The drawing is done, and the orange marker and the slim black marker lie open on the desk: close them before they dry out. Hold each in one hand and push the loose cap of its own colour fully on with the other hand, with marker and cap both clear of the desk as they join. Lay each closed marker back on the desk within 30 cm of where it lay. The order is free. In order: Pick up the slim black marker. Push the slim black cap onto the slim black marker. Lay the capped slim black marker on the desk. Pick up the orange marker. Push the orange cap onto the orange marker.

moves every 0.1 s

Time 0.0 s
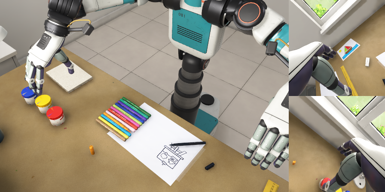C546 R435615376500600500436500423093t515490622i521603619m504605623r487605619l472601598e430604467 L562606321500600500564500577093t515510622i521397619m504395623r487394619l472398598e637609363

hold
Lm500501500
Li498500500m500515501r500508502l500502501
Li496500500m500539494r500536501l501519507
Li495500500m501558477r501558485l504543503
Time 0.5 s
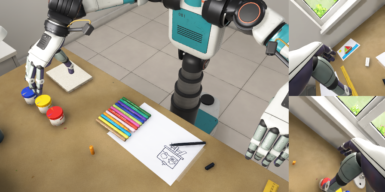C546 R435615376500600500436500423093t515490622i521603619m504605623r487605619l472601598e430604467 L562606321500600500564500577086t515510622i519397619m504421622r487415622l472409603e637609363

Lm502552466r503562465l509561482
Lm502531470r504540461l509550468
Li499500500r503518471l507527470
Lm501504493l503508483
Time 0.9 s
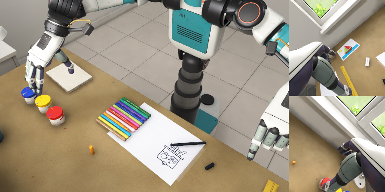C546 R435615376500600500436500423093t515490622i521603619m504605623r487605619l472601598e430604467 L562606321500600500564500577065t515510622i516397619m506463589r491468582l481466575e637609363

hold
Rm500499500
Ri498500500m500485501r500493502l500498501 Lr500500498l501500498
Ri496500500m500461494r500464501l501481507 Ll501500499
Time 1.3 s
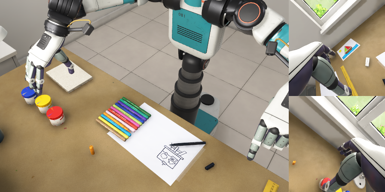C546 R435615376500600500436500423093t515490622i520603619m504597624r487602621l472600599e430604467 L562606321500600500564500577064t515510622i516397619m507464587r491469579l481467571e637609363

Ri495500500m501442477r501442485l504457503
Rm502448465r503438464l509439482
Rm502469470r504460461l509450468
Ri499500500m501488483r503482471l507473470
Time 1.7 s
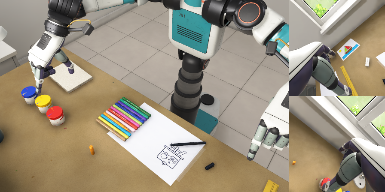C546 R435615376500600500436500423067t515490622i516603619m505540593r490536592l479541589e430604467 L562606321500600500564500577064t515510622i516397619m507464587r491469579l482468571e637609363

Rm501496493r501495487l503492483
hold
R500497501 L500497501
R501490501r500500498l501500498e504500497 L501491501e503488502
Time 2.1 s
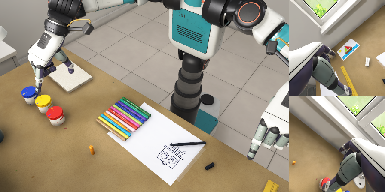C546 R435615377500600500436500423065t515490622i516603619m506536587r491531580l481533572e430604467 L562605321500600500564500577064t515510622i516397619m507464587r491469579l482468571e637609363

R501482501e507496495 L501483501e505478504
R501476501l501500499e508490495 L501476501e504473504
R500474501e508486495 L500473501e501473501
R500474500e507484495 L500473500e499475500
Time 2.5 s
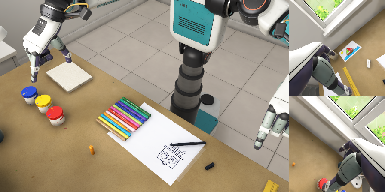C546 R435603377500600500436500423065t515490622i516603619m506536587r491532578l482532571e433600464 L562594321500600500564500577064t515510622i516397619m507464587r491469579l482468571e638598364

R500477500e506484497 L500477500e500479501
R500478500e506484498 L500479500e500479501
R500479500e506484498 L500478500e500479502
R500479500e506484498 L500478500e500478501
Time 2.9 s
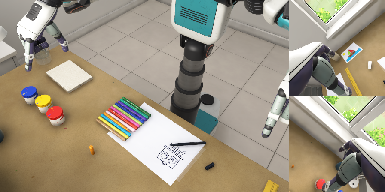C546 R435594377500600500436500423065t515490622i516603619m506536587r491532578l482532571e436592463 L562584321500600500564500577064t515510622i516397619m507464587r491469579l482468571e638588364

R500478500e506485497 L500478500e500479501
R500480500e506487497 L500480500e500480501
R500484500e506490498 L499484500e502481503
R500492500e506496498 L499491500e504484504
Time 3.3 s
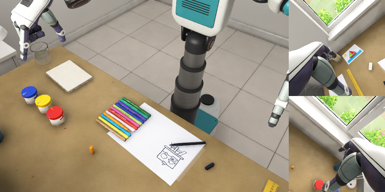C546 R435586376500600500436500423065t515490622i516603619m506536587r491532578l482532571e439587462 L562577321500600500564500577064t515510622i516397619m507464587r491469579l482468571e638579364

Re504501498 Le503493503
hold
hold
hold
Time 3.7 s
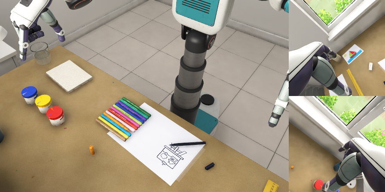C546 R435586376500600500436500423065t515490622i516603619m506536587r491532578l482532571e440587461 L562577321500600500564500577064t515510622i516397619m507464587r491469579l482468571e639578365

hold
R517510495500493500500t500504500i500497501 L498516509500496500500t500496500i500503501
R534522489500486500500t500507500i500494502 L496533517500492500500t500493500i500506502
R542527487500484500500t500510500i499491503 L496540520500490500500t500490500i500509503
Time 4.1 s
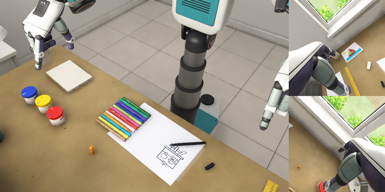C546 R445593373500600500447500415058t515495622i516599620m506536587r491532578l482532571e441590460 L561586326500600500558500582057t515505622i516401620m507464587r491469579l482468571e643577368

R541525487500484500500t500511500i499490503 L496539520500490500500t500489500i499510503
R540526486500484500500t500510496i499490497 L494539520500490500500t500490497i499510498e512497510
R540526486499484500500t500511489i500489491 L495539520500490500500t500489489i500511491e505505506
R540526487499484500500t500510487i501489485 L495539520500491500500t500490487i501511486
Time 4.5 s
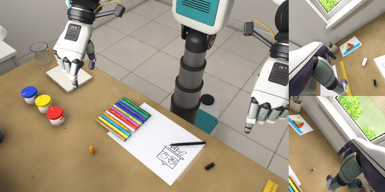C546 R462604367499600500469500405037t515509616i515585616m506536587r491532578l482532571e446598457 L559604334500600500544500590036t515491616i515415617m507464587r491469579l482468571e649576373

R540526487500484500500t501509488i502490486 L495539520500491500500t501491488i502510486
R540526487500484499500t501509493i502490492 L495539520500490500500t501491492i501510491
R540525487500484499500t501509495i501490497 L495539520500490500500t501491495i501510496
R540526487500484500500t501510497i501491499 L495539520500490500500t501490497i501509499
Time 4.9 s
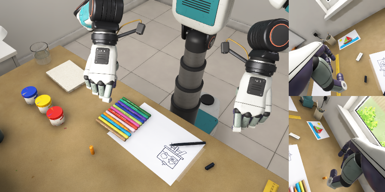C546 R477614361500600500490500401022t516519606i517574606m506536587r491532578l482532571e452604453 L557619342500600500533500595021t516481606i517426606m507464587r491469579l482468571e647586373

R540525487500485500500t501509498 L495539520500490500500t501490498
R539526487500485500500t501504499i501496500 L495539520500491500500t501496499i501505500
R539526487499484500500t500502499i500498500 L495539520500491500500
R540526487499484499500 L495539521500490500500t500500499
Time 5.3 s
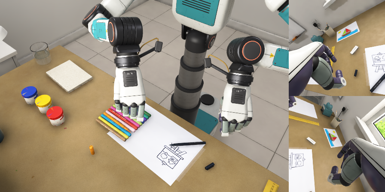C546 R497627354499600500517500401011t517526604i518568605m507536586r491532578l482532571e459609448 L554638351500600500517500599010t518474604i518433605m507464587r491469579l482468571e642601376

R540525487500484499500t500502500 L495539521500490500500t500498500
R540525487500484500500t500501499i501496498r500500499l501500500 L495539520500490500500t500499500
R540525487499484500500t501500500i500499500 L495540520500491499500t500499499i500503498m500500499r500500498l501500499
R540526487499484500500t500501500 L495540520500491499500t500499500i499500500m500499500r500500499l501500500
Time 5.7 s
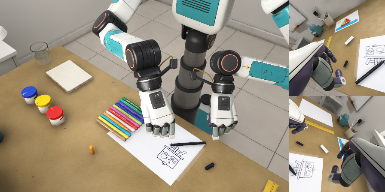C546 R514639348500600500540500408009t518527603i518566605m507536586r491532578l482532570e469612441 L552656360500600500502500600008t517472604i518434605m507464587r491469578l482468570e636616383

R537524488499486500500 L495537518500491500500i500499500
R523514493500491500500t500501500i500501500 L497522511500494500500
R507504498 L499507505
R500499500499500499500
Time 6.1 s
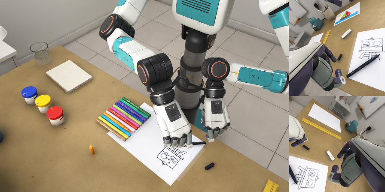C546 R522644345499600500550501414008t518528604i518567605m507536586r491532578l482532570e476612437 L551664364500600500495500600008t517471604i518433605m507463587r491469578l482468570e633624389

hold
Lm500501500
hold
hold
L489517501500499500500e490509502
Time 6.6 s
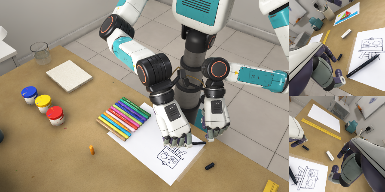C546 R522644345500600500550500413008t518528604i518567605m507536586r491532578l482532570e475613438 L551664364500600500495500600008t517471604i518433605m507464587r491469578l482468570e633624389

L479535501e479519507
L479540502500499501500e480520510
L486536502500499501500e486515510
L494527501e492509507
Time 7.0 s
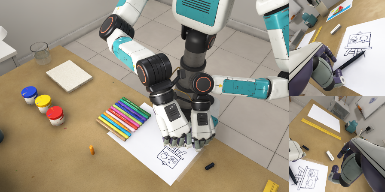C546 R522644345500600500550500413008t518528604i518567605m507536586r491532578l482532570e475613437 L543681365500600500493500600008t517471604i518433605m507464587r491469578l482468570e625631392

L498517501e497504505
L500508501e500501502
hold
L500501501500500500500
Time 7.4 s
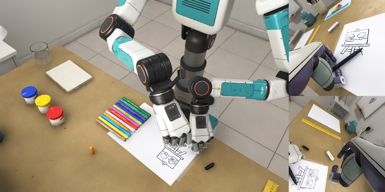C546 R522644345500600500550500413008t518528604i518567605m507536586r491532578l482532570e475613437 L543684365500600500493500600008t517471604i518433605m507464587r491469578l482468570e625632393

Li499500501
hold
hold
Lt500499500i500500501
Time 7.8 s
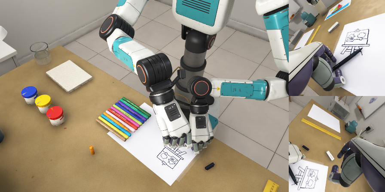C546 R522644345500600500550500413008t518528604i518567605m507536586r491532578l482532570e475613437 L543684365500600499493501600007t517471604i518433605m507464587r491469578l482468570e625633393

Lt500496500i500504500
Lt500495500
Li501504500
Li501504500
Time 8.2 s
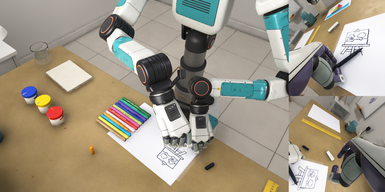C546 R522644345500600500550500413008t518528604i518567605m507536586r491532578l482532570e475613437 L543684365500600499493500600001t517467604i518436604m507464587r491469578l482468570e625633393

Li501504500
Lt500498500i500504500
Lt500498500i500504499
Lt500497500i500504499
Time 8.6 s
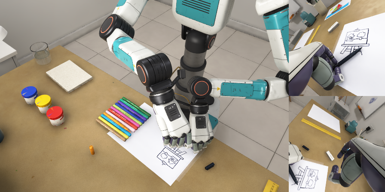C546 R522644345500600500550500413008t518528604i518567605m507536586r491532578l482532570e475613437 L543684365500600500493500600000t517465604i519441604m507464587r491469578l482468570e625633393

Lt500497500i501504499
Li500502500
Lt501495497i501506497m500500498r500501498l500500499
Lt502487492i503512491m500501496r500501496l501501497
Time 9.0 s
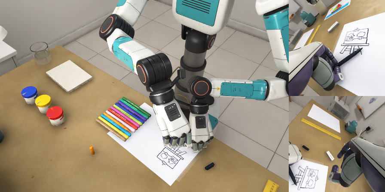C546 R522644345500600500550500413008t518528604i518567605m507536586r491532578l482532570e475613437 L543684365500600500493500600000t518463604i519444603m507464586r491469577l482468570e625633393

Lt503480487i505518486m500502496l502501496
Li504517487m500502496r500501496l502501496
L500497500m500502496r500501496l502500496
L500494500m500502496r500501496l501501496
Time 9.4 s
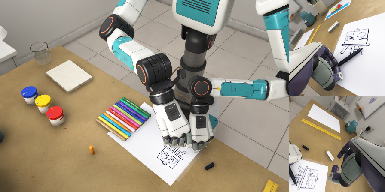C546 R522644345500600500550500413008t518528604i518567605m507536586r491532578l482532570e475613437 L543684365500600500493500600000t518462604i520445603m507466581r492470573l483469564e625633393

L500491500t502481487m500501496r500501496l501501496
L500490500m500501496r500501496l501501496
L500487500m500501496r500501496l501500497
L500483500m500501496r500501496l501500497
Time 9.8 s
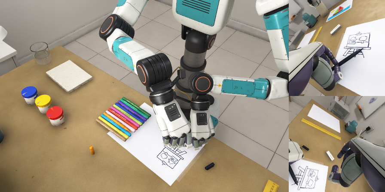C546 R522644345500600500550500413008t518528604i518567605m507536586r491532578l482532570e475613437 L543679365500600500493500600000t518462604i520445603m507468576r492471569l484470560e625632393

L500487500m500501496r500501496
hold
Lm500500497r500500497l500499499
hold
L501498500
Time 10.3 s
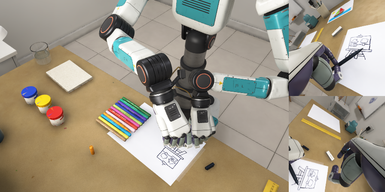C546 R522644345500600500550500413008t518528604i518567605m507536586r491532578l482532570e475613437 L543676365500600500493500600000t518462604i520445603m507468572r492472566l483469557e625632392

L510486492496499501500m500499498r500499497
L522471482492498502500
L531472474490498503500e533470490
L537481469489498503500e538463491
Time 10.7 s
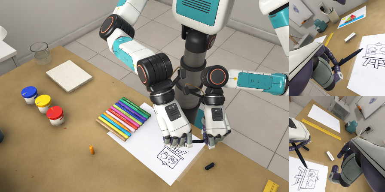C546 R522644345500600500550500413008t518528604i518567605m507536586r491532578l482532570e475613437 L553667356496599488490511599000t518462604i520445603m507467570r492471564l483469557e633624389

L539488466489498503500e537459493
L539490466489498503500e534458495
L540491466488497502500e530456494
R501501500 L540492466488497502500
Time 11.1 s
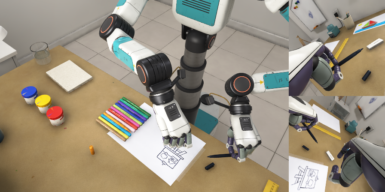C546 R522644345500600500550500413008t518528604i518567605m507536586r491532578l482532570e475613438 L570662340493596471486527595000t518462604i519445603m507467570r492471564l483469557e648605386

R512510500e502498497 L540491465489498503500
R527522500e504494492 L541491465489498503500
R535529499e506490489 L541491465489497503500
R536530499500500500500e509488486 L539492467489497502500
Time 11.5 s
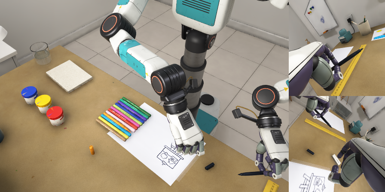C546 R532652344500600500550500413008t518528604i518567605m507536586r491532578l482532570e477611435 L585659325490590458482540590000t518462604i519445603m507467570r492471564l483469557e655584381

R535530499e513488485 L526494478493498501500
R535530499e518492486 L510497491497499501500
R535530500e525502490 L502499499499500500500
R534529500500500500500
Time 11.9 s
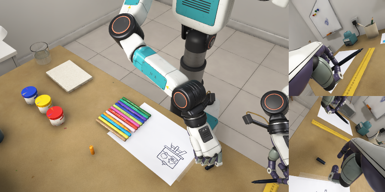C546 R549667343500600500550500413008t518528604i518567605m507536586r491532578l482532570e485608429 L591658319489587452480545587000t518462604i519445603m507467570r492471564l483469557e655577379

R523519500
R509507500
hold
hold
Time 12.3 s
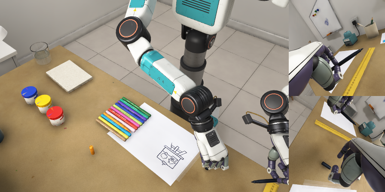C546 R553671343500600500550500413008t518528604i518567605m507536586r491532578l482532570e491610428 L591658319489587452480545587000t518462604i519445603m507467570r492471564l483469557e655577379

hold
hold
R501518500500499500500
R502536500
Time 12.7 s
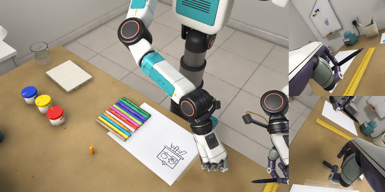C546 R553674343500600500550500414008t518528604i518567605m507536586r491532578l482532570e492611428 L591657319489587452480545587000t518462604i519445603m507467570r492471564l483469557e655577379

R502534500
R500521500
R500509501499499500500
hold
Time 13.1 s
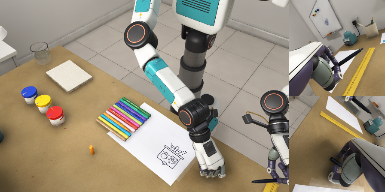C546 R553684343500600500551500414008t518528604i518567605m507536586r491532578l482532570e497615429 L591657319489587452480545587000t518462604i519445603m507467570r492471564l483469557e655577379

R499501500500500500500
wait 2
Rt500501500i500499500
Rt500505500i500496500
hold
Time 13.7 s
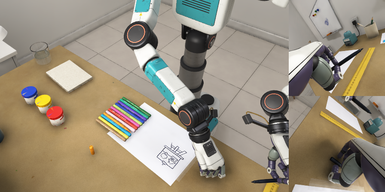C546 R553684343500600500551500414007t518529604i518566604m507536586r491532578l482532570e497615429 L591658319489587452480545587000t518462604i519445603m507467570r492471564l483469557e655577379

Ri500496500
Rt500502500i501496500
Ri501496500
Rt500502500i501496499
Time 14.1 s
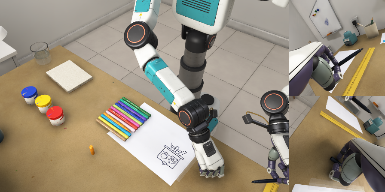C546 R553684343500600500551500414000t518534604i519561604m507536586r491532578l482532570e497615429 L591658319489587452480545587000t518462604i519445603m507467570r492471564l483469557e655577379

Rt500503500i500496499
Rt500503500i500496499
Ri500500501
Rt501506497i501494497m500500498r500499498l501500499
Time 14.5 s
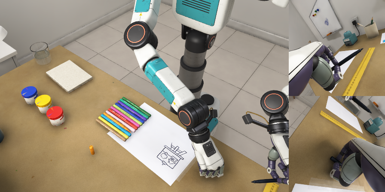C546 R553684343500600500551500414000t517536604i519558604m507536586r491532578l482532570e497615429 L591658319489587452480545587000t518462604i519445603m507467570r492471564l483469557e655577379

Rt502513492i503488492m500498496r500499496l501499496
R500499500t502517488i504483487m500498496
R500496500m500498496r500499496l502499496
R501492501t502518488i504482486m500498496r500499496l502500496
